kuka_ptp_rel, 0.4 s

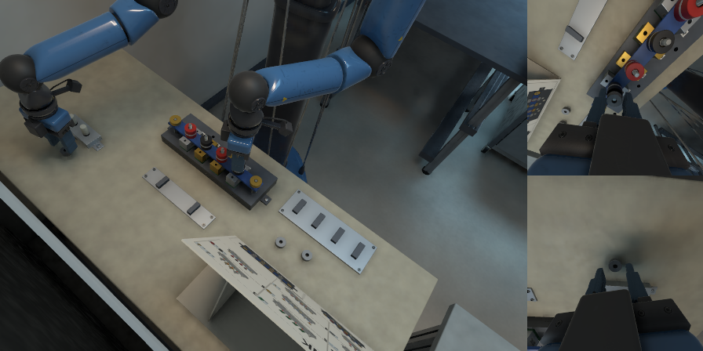R joints 24 13 70 0 -83 -25, 473 -393 840, 0 0 -100, 1 -100 0, 39. L joints -34 -6 105 0 -99 -43, 346 37 910, 0 0 -100, -97 -23 0, 31. Torso joints 817. Base. Camera 787 203 1588, -53 -12 -84, -41 90 13

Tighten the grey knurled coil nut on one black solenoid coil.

L: PTP_REL {A1 -0.09, A2 0.07, A3 -0.04, A4 -0.16, A5 -0.08, A6 51.34}
